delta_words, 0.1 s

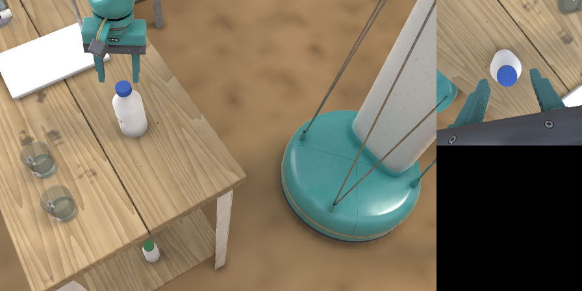R -189 673 549, -10 98 -15, -99 -11 -6, 56. Camera 866, 1 87 50, 100 -2 0

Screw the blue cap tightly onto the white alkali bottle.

R left 1 up 22 near 3 tipnear 8 tipleft 5
